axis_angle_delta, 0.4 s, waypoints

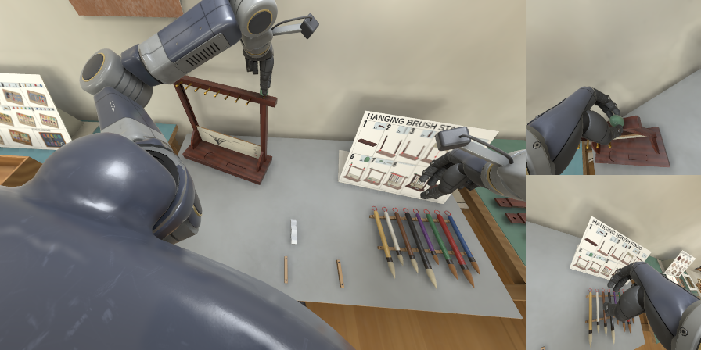R 443 -159 340, -1 0 -100, 100 0 -1, 28, tips 15 25 125, 24 68 126, 6 68 126, -10 40 66, -22 39 60. L 506 306 382, 1 0 -100, -87 -50 0, 18, tips 15 -30 124, 23 -62 126, 6 -64 125, -10 -43 56, -22 -42 51. Base. Head 34 57. Camera 92 39 675, 45 30 -84, 55 -83 0

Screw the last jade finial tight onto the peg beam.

right position: 0.0 0.0 0.0; thumb: 0.0 0.0 0.0; index: 0.0 0.0 0.0; middle: 0.0 0.0 0.0; ring: 0.0 0.0 0.0; little: 0.0 0.0 0.0
left position: 0.0 0.0 -0.8; rotation: -0.41 -0.14 -0.90 0.3; gripper: 0.3; thumb: 0.1 -1.1 -0.3; index: -0.1 0.6 -0.2; middle: 0.0 0.5 -0.2; ring: 0.0 0.0 0.0; little: 0.0 0.0 0.0
base: 0.0 0.0 0.0
